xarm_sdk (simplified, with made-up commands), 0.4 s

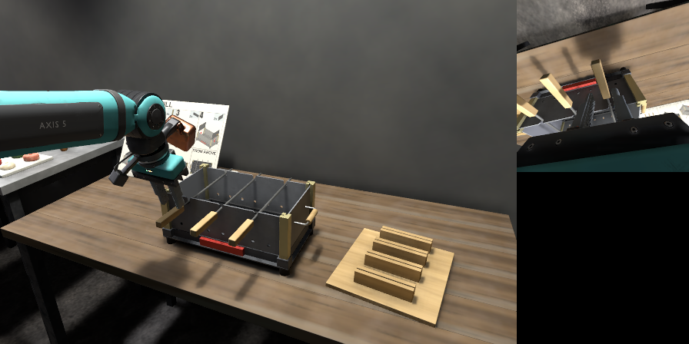R 523 151 172, 29 11 -95, -27 96 3, 32. Base. Camera 117 -477 546, 68 62 -39, 66 -75 -2
arm.set_servo_cartesian([523.1, 151.4, 172.3, 178.3, 18.2, -164.8])
arm.set_gripper_position(248)
base.move(0.0, 0.0, 0.0)

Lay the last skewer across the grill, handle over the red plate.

arm.set_servo_cartesian([476.8, 136.3, 235.2, 178.3, 18.2, -164.7])
arm.set_gripper_position(584)
base.move(0.1, 0.1, 0.0)
